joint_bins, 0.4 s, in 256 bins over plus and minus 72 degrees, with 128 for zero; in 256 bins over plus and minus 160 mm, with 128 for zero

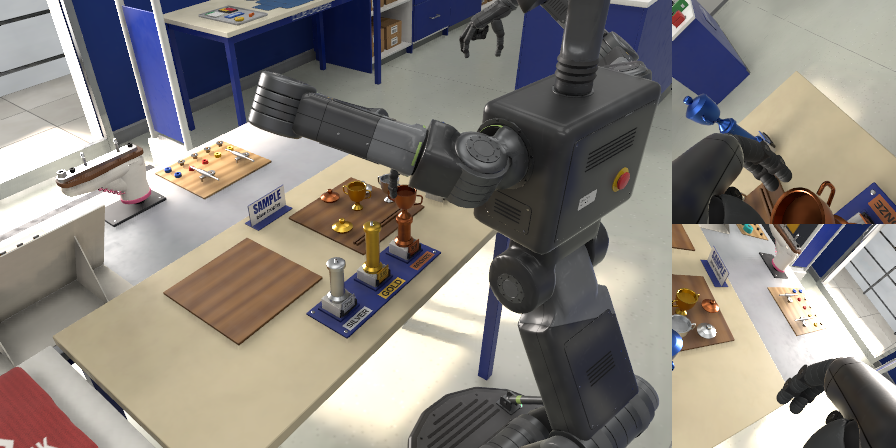R joints 74 57 -38 74 90 -92 -32, 520 -398 376, 1 0 -100, 71 71 0, 69, tips 15 5 124, 23 89 126, 7 88 126, -10 40 66, -21 39 60. L joints 115 39 -129 123 106 -24 -17, 337 61 207, 0 0 -100, -11 99 0, 65, tips 15 -7 125, 24 -86 126, 7 -87 125, -10 -40 66, -21 -39 60. Torso joints 390. Base. Camera -518 865 926, 67 -47 -58, -60 -80 -6

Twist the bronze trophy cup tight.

128 128 128 128 128 128 128 184 128 128 128 128 128 128 128 128 128 128 128 128 128 128 128 128 129 127 138 64 124 212 172 128 128 128 128 128 128 128 128 128 128 128 128 128 128 128 127 128 128 128
